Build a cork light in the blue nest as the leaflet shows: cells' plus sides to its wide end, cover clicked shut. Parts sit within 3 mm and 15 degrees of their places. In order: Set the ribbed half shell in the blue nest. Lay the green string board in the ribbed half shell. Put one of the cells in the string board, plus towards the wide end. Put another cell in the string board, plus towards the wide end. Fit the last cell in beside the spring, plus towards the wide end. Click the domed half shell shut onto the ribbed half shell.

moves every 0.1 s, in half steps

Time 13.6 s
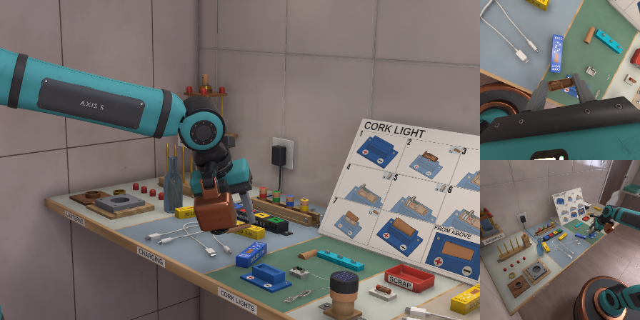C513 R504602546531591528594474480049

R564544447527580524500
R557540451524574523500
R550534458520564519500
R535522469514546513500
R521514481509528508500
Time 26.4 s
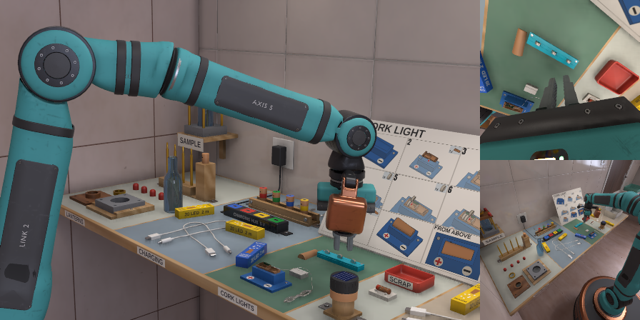C513 R557613546499600500600501492014

R549524514499474498500
R530520508501484497500
R514510504502492499500
hold
hold
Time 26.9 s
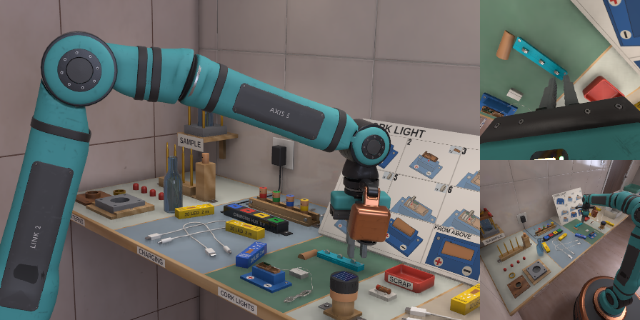C513 R563617548500600500600500503014

hold
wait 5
R497496499500492500500
R498498501500482500500
R498498504500464500500
R498498505500448500500
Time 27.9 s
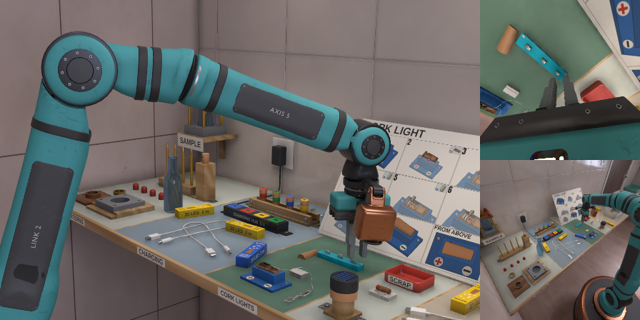C513 R563617549500600500598500519014

R497498506499436498500
R497498506501432497500
R497502506502436499500
R498506504500446500500
R499512503500468500500
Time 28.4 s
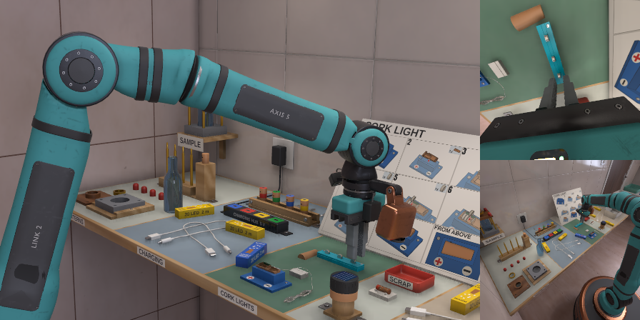C513 R563618550500600500577500564014

R498514501
R497510499
R497502499500500500500
R497498499
R497496499500500500492
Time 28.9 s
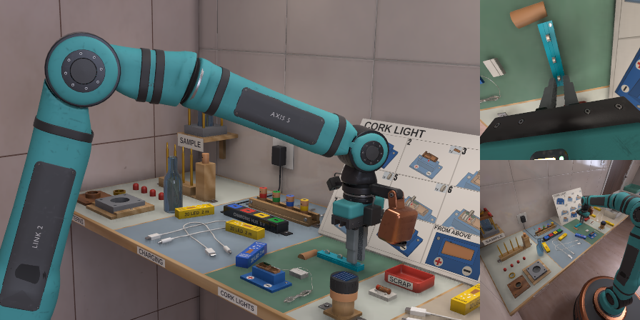C513 R563620550500600500575500566014

hold
hold
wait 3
R497484499
R494470497500504500500
R474458491500522500500
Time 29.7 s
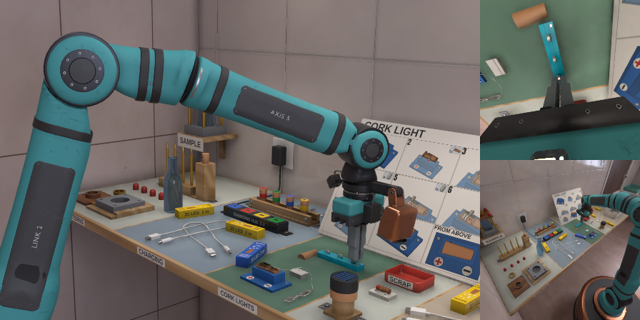C513 R562618550500600500576500565005

R453456485503542501500
R428460479504564502500
R415466472503576505500
R410474471501582506500
R408478472502584508500
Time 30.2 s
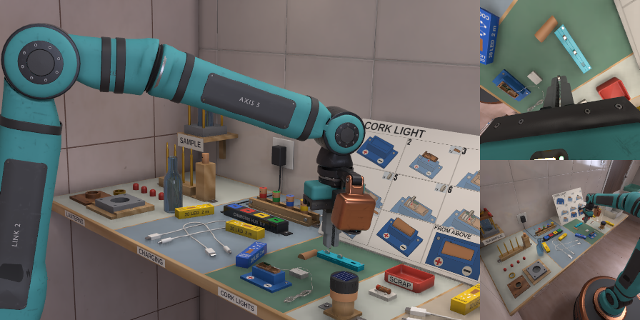C513 R547610545498600503598501520005

R406480473502584508500
R405484471502584508500
R408490472500584509500
R411500472500582509500
R419510475500574509500
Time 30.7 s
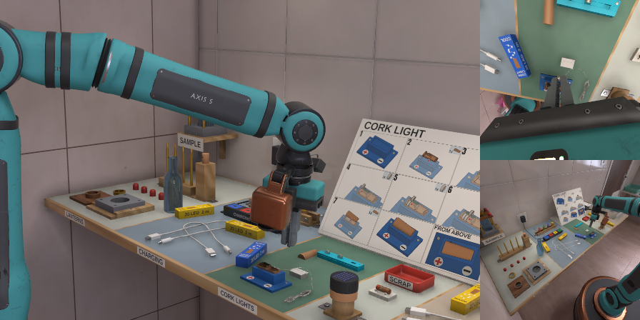C513 R525608538495600507588507452005

R428520479499564507500
R447522484499546507500
R467520491498528505500
R484510495499512503500
hold
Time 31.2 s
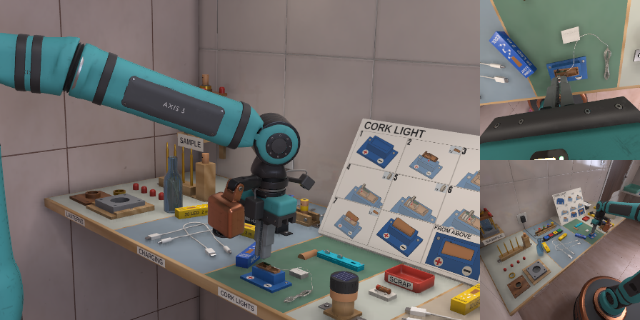C513 R514612535493599508565510425005

hold
hold
R497506499
R497512499
R497518499
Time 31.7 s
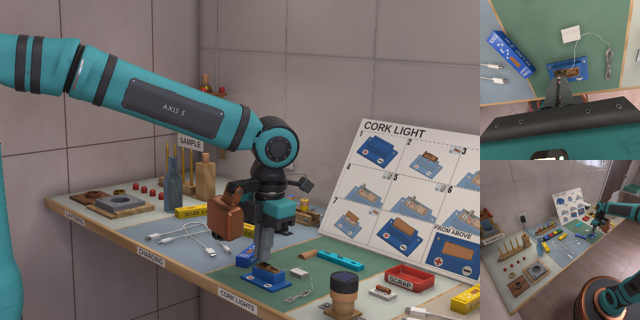C513 R514614535493599508565510425005

R496516500
R497510502
hold
hold
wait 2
R499498498502500499504
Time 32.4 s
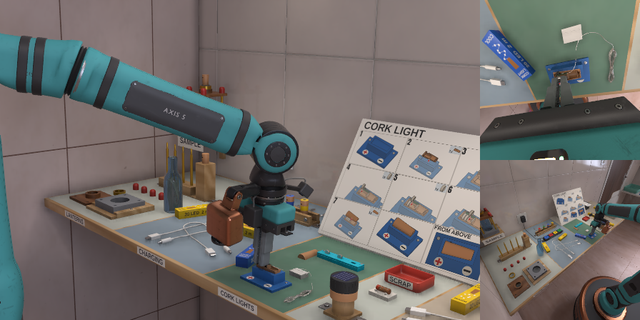C513 R514616535493599508565510425005

hold
R499490498
R497476499
R513472506499484498500
R533478518500462496506
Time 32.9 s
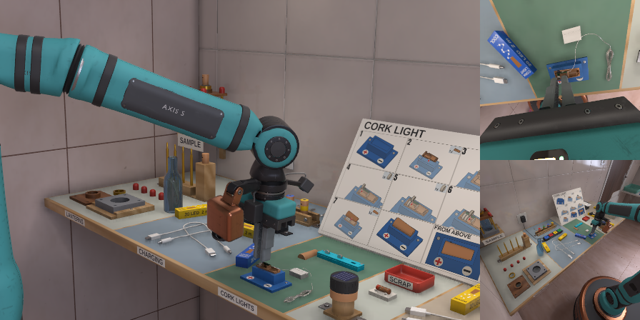C513 R514613536494599508567510427008

R555488528501440493500
R569492532501428493500
R575492535500420491500
R576492537500418491500
R576492540500418491500
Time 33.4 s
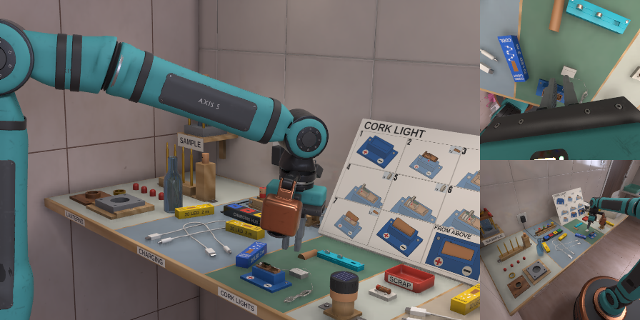C513 R531611544495600505597506477014

R576494537500418491500
R576500537498418492500
R576506537499418494500
R571514536497424495500
R563522531497432495500
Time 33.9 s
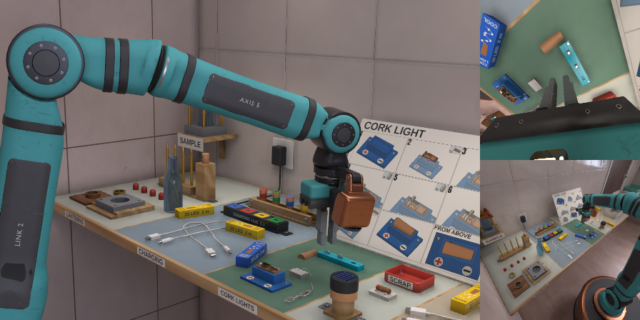C513 R549612553498600501591501543014

R548524523500448496500
R531520514501464497500
R516512507501482497500
R504504502499492498500
hold
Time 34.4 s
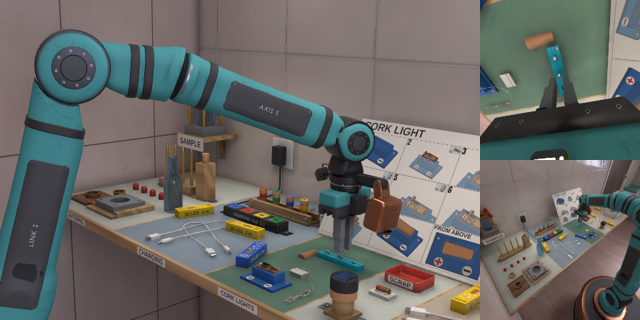C513 R557617557500600500575500566014

hold
hold
R497504499
R497510499
R498514501
R500514500
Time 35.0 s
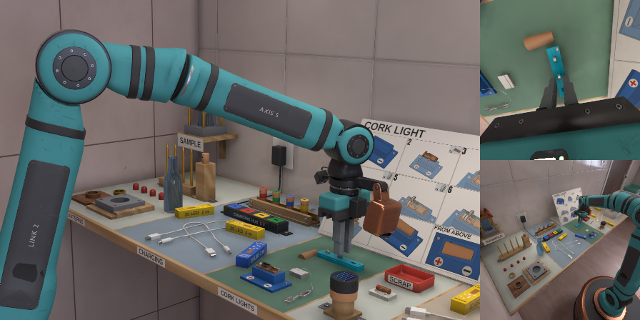C513 R557619557500600500575500566014

hold
hold
hold
R497498499500500500493
R497498499
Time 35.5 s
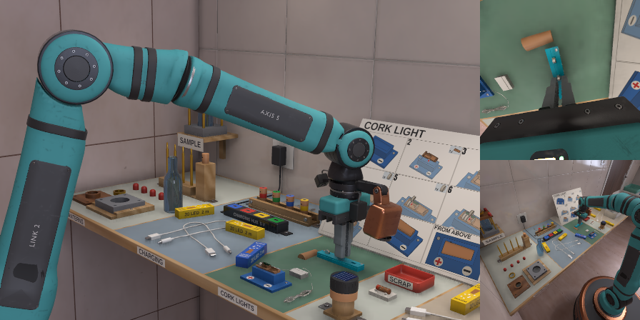C513 R557620557500600500575500566005

hold
hold
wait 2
R497484499
R494470497502504499500
R477458488502522499500
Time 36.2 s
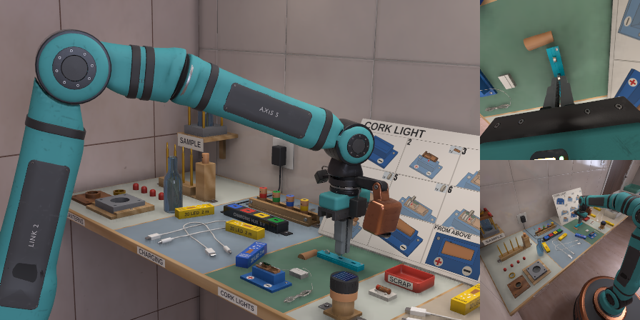C513 R556617557500600500576500564005

R458456478503542501500
R437460467502564503500
R427468461503576505500
R421474458504582507500
R421476458502582508500
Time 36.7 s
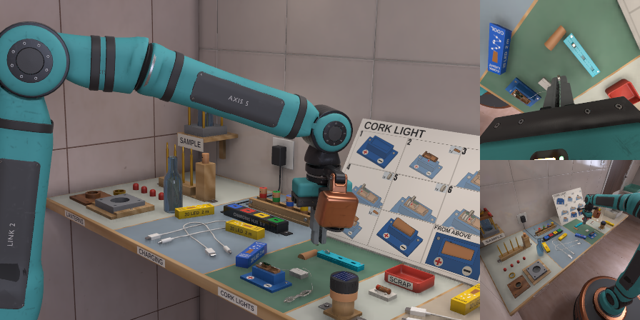C513 R541610548498600504599502513005

R421480458502584508500
R421484458500584509500
R420492456500584509500
R421500458499580510500
R428510463499574510500
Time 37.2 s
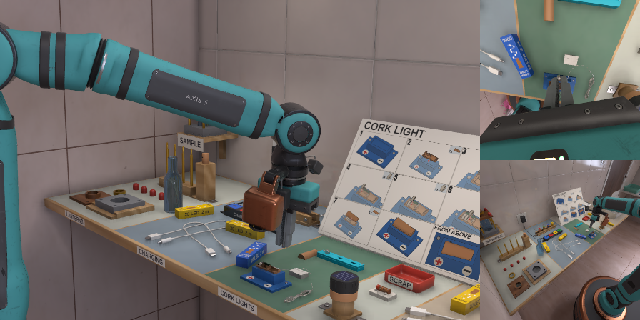C513 R523608538495600507585508448005

R437518467500564509500
R454520476499546507500
R471518485500528504500
R486510492499514503500
hold
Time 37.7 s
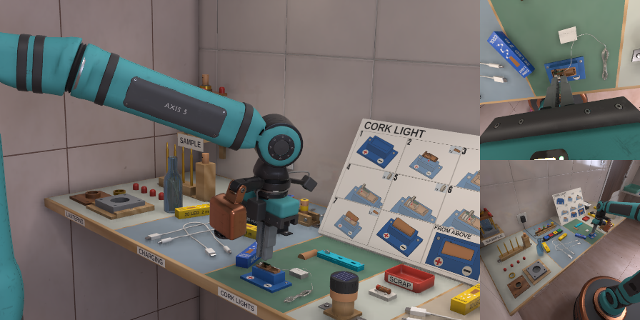C513 R515612534493599509565512425005

R497498499
hold
hold
R497504499
R497510499
R497514499
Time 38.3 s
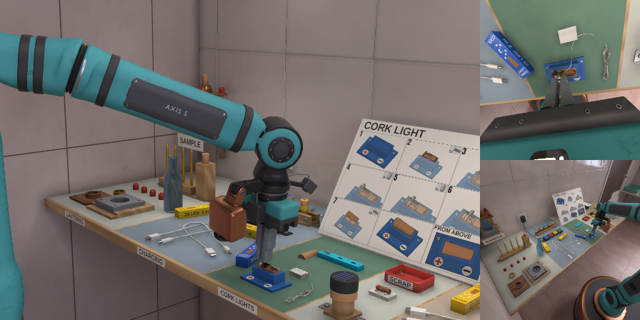C513 R515614534492599509565512425005

R497514499
R496510500
R497504502
R497498502
hold
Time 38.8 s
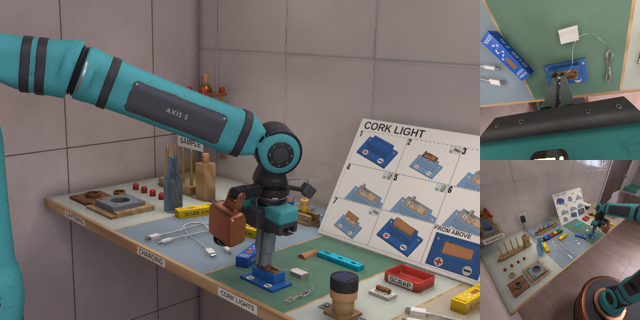C513 R515616534492599509565512425005

hold
hold
R499498498499500498504
hold
R499490498
